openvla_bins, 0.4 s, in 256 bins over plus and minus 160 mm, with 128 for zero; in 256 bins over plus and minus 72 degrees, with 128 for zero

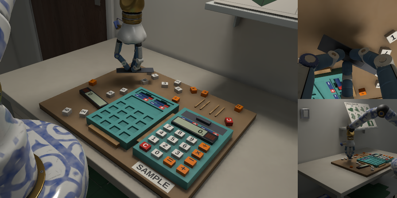R -58 -110 838, -5 83 55, 99 -2 12, 11, tips 0 -14 146, 11 6 146, -12 6 146. Base. Camera 1252, 5 -84 -55

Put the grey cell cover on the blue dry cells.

166 170 68 125 180 161 0 128 128 128 128 128 128 128 128 128 128 128 128
